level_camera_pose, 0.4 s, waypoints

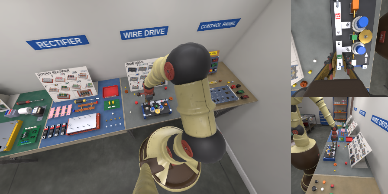R 26 800 415, 1 100 0, 22 0 -98, 19. Base. Camera 1730, 0 86 51, 100 0 0
R507700354501600500522500402019 B500500500

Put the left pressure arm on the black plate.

R507701354500600500522500402010
